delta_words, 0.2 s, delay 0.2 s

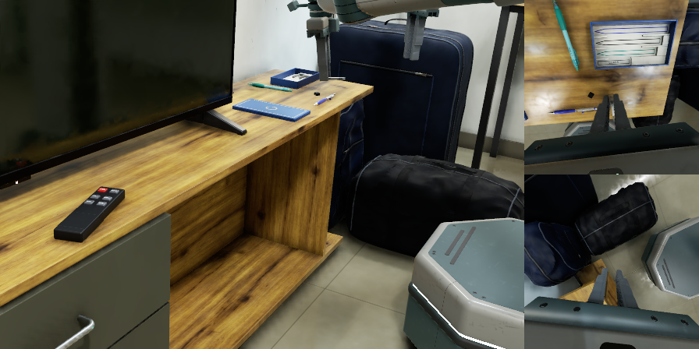R 455 351 1914, 0 100 0, 44 0 -90, 20. L 202 408 1826, 16 99 -1, 37 -5 93, 11. Base. Camera 453, 2 37 93, 100 -6 0

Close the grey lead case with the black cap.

R left 100 down 17 near 49 tipaway 0 L left 13 up 31 near 47 tipaway 25 ccw 15 tipright 15 close 11 B500500500
